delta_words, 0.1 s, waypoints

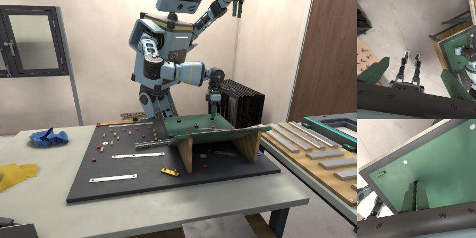R 184 389 1023, 0 100 0, -3 0 -100, 4. L 341 -111 1335, 0 100 0, -47 0 -88, 110. Base. Camera 445, 0 38 93, 100 0 0

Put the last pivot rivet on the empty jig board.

R right 1 down 4 tipaway 0 close 4 L near 1 tipaway 0 B500500500
